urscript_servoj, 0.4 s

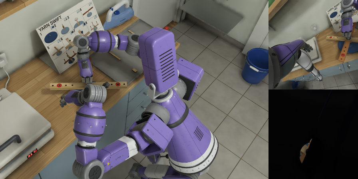R joints 123 15 -77 63 122 -98 -81, 517 7 135, 0 0 -100, -70 71 0, 23, tips 15 21 124, 15 73 126, 6 44 74, -10 40 66. L joints 152 72 -61 121 100 -110 50, 375 279 336, 0 0 -100, -100 0 0, 96, tips 15 12 123, 21 -106 124, 4 -106 125, -13 -107 122. Torso joints 346. Base. Camera -130 843 1465, 25 -55 -80, -86 -50 8
servoj([2.1524, 0.2593, -1.3512, 1.0937, 2.1372, -1.7059, -1.4057]) # right
rq_move(195) # right
set_thumb([0.015, 0.021, 0.124]) # right
set_index([0.015, 0.073, 0.126]) # right
set_middle([0.006, 0.044, 0.074]) # right
set_ring([-0.010, 0.040, 0.066]) # right
servoj([2.6458, 1.2588, -1.0581, 2.1110, 1.7421, -1.9231, 0.8732]) # left
rq_move(0) # left
set_thumb([0.015, 0.012, 0.123]) # left
set_index([0.021, -0.106, 0.124]) # left
set_middle([0.004, -0.106, 0.125]) # left
set_ring([-0.013, -0.107, 0.122]) # left
set_torso([0.346])
set_base([0.000, 0.000, 0.0000])

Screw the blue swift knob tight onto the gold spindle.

servoj([2.1491, 0.2731, -1.3491, 1.1154, 2.1334, -1.6821, -1.3719]) # right
rq_move(217) # right
set_thumb([0.015, 0.026, 0.124]) # right
set_index([0.015, 0.064, 0.125]) # right
